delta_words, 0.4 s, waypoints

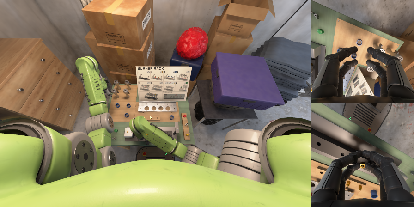R -82 763 150, 0 100 0, -87 0 -49, 0, tips 18 -5 145, 18 7 145, -18 13 146, -18 -12 145. L -340 623 412, 0 100 0, -34 0 94, 22, tips 18 19 146, 18 -19 146, -18 -19 146, -18 19 146. Base. Head 0 62. Camera 811, 0 88 47, 100 0 0

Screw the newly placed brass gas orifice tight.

R up 3 away 1 ccw 3t500501500i500499500m500496499r500504499 L right 0 open 1t500500500i500500500m500500500r500500500 B500500500
